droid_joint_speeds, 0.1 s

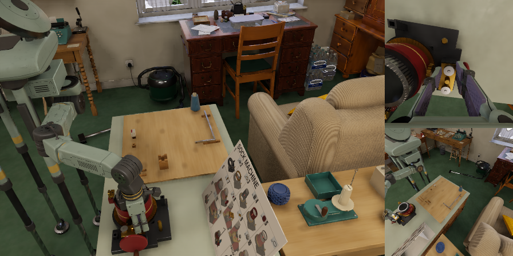R joints 95 100 -93 59 -80 93 -43, 505 -594 105, 0 0 -100, 13 -99 0, 32. Torso joints 610. Base. Camera 617 -1242 942, 10 80 -59, 98 -17 -5

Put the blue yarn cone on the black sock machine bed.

[-0.03, 0.11, 0.06, -0.09, 0.06, 0.13, -0.04, 0.74, -0.001, 0.000, 0.000, 0.00]
